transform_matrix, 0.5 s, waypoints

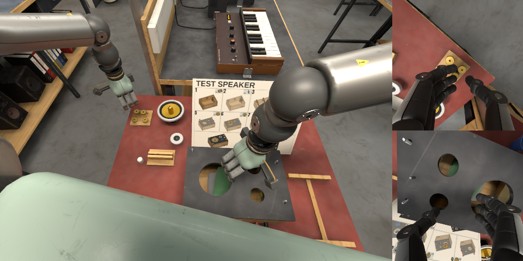R 329 -78 985, 0 0 -100, -55 84 0, 70, tips 0 -45 145, 23 44 147, 0 43 147, -23 43 147. L 536 412 909, -1 1 -100, 69 72 0, 16, tips 0 24 145, 23 -10 146, 0 -9 146, -23 -8 146. Base. Camera 122 18 1473, 52 12 -85, 23 -97 0
right matrix: -0.837 -0.547 -0.001 0.329 -0.547 0.837 0.002 -0.078 -0.001 0.002 -1.000 0.985; gripper: 0.070; thumb: 0.000 -0.045 0.145; index: 0.023 0.044 0.147; middle: 0.000 0.043 0.147; ring: -0.023 0.043 0.147
left matrix: -0.721 0.692 -0.007 0.536 0.692 0.721 0.007 0.412 0.010 0.000 -1.000 0.909; gripper: 0.016; thumb: 0.000 0.024 0.145; index: 0.023 -0.010 0.146; middle: 0.000 -0.009 0.146; ring: -0.023 -0.008 0.146
base: 0.000 0.000 0.000

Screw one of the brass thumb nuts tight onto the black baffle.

right matrix: -0.699 -0.716 0.005 0.348 -0.713 0.697 0.081 -0.130 -0.062 0.053 -0.997 1.011; gripper: 0.071; index: 0.023 0.043 0.147; ring: -0.023 0.044 0.147
left gripper: 0.015; middle: 0.000 -0.008 0.146
